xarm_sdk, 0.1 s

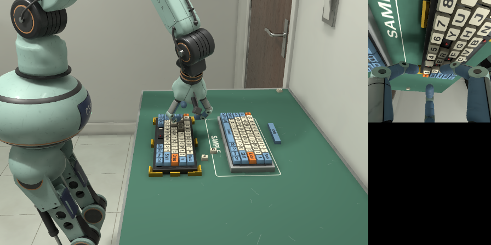R 419 -154 59, -7 40 -91, -94 28 20, 46, tips 0 -32 135, 27 15 135, -27 16 134. Base. Camera 380 -1203 540, 3 90 -43, 100 -3 0
arm.set_servo_cartesian([418.9, -154.3, 58.9, 167.7, 21.0, -111.2])
arm.set_gripper_position(278)
arm.move_thumb(0.0, -31.6, 134.9)
arm.move_index(26.8, 15.3, 134.7)
arm.move_middle(-26.9, 15.7, 134.4)
base.move(0.0, 0.0, 0.0)

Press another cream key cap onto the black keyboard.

arm.set_servo_cartesian([419.4, -156.3, 60.4, 169.9, 20.3, -91.4])
arm.set_gripper_position(328)
arm.move_thumb(0.0, -34.8, 135.9)
arm.move_index(30.9, 17.7, 136.5)
arm.move_middle(-31.0, 18.0, 136.2)
base.move(0.0, -0.2, 0.0)
